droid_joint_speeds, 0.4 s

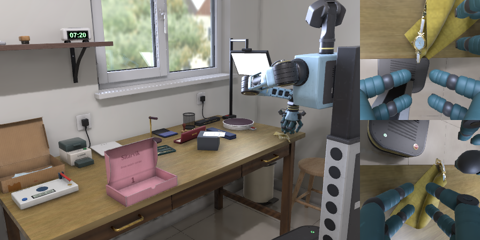R joints 37 52 -59 97 -87 74 106, 385 -155 31, -26 51 -82, -17 81 56, 15, tips 19 -16 131, 19 16 131, -19 15 131, -19 -16 131. L joints 74 -3 -106 94 -108 77 21, 303 -101 41, 0 0 -100, 17 -99 0, 20, tips 19 18 109, 19 -18 109, -19 -18 109, -19 18 109. Torso joints 685. Base. Camera -896 1318 584, 84 -48 -25, -51 -86 -3

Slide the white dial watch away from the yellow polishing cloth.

[-0.02, -0.04, -0.02, -0.07, -0.02, -0.03, -0.05, 0.86, 0.000, 0.000, 0.000, 0.000, 0.000, 0.000, 0.000, 0.000, 0.000, 0.000, 0.000, 0.000, 0.00, 0.00, 0.00, 0.00, 0.00, 0.00, 0.00, 0.82, 0.000, 0.000, 0.000, 0.000, 0.000, 0.000, 0.000, 0.000, 0.000, 0.000, 0.000, 0.000, 0.000, 0.000, 0.000, 0.000]
